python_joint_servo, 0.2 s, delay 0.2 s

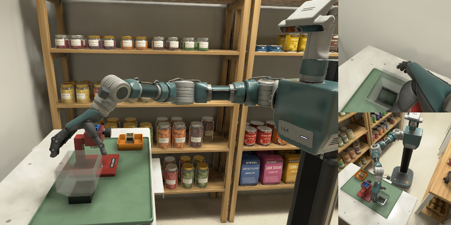R joints 87 28 -73 57 65 -62 52, 783 -133 146, 9 34 -94, 96 -27 0, 96, tips 15 -23 117, 21 117 117, 4 119 117, -13 119 115, -28 115 94. Torso joints 627. Base. Camera 776 532 470, -36 -88 -30, -93 38 2
arm.servo_j([1.517, 0.491, -1.272, 0.998, 1.139, -1.088, 0.912])
arm.gripper.move(0.096)
arm.move_thumb(0.015, -0.023, 0.117)
arm.move_index(0.021, 0.117, 0.117)
arm.move_middle(0.004, 0.119, 0.117)
arm.move_ring(-0.013, 0.119, 0.115)
arm.move_little(-0.028, 0.115, 0.094)
torso.move(0.627)
base.move(0.000, 0.000, 0.000)

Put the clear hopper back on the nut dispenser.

arm.servo_j([1.492, 0.500, -1.304, 1.008, 1.139, -1.042, 0.930])
arm.move_thumb(0.015, -0.020, 0.118)
arm.move_index(0.021, 0.115, 0.118)
arm.move_middle(0.004, 0.117, 0.118)
arm.move_ring(-0.013, 0.118, 0.115)
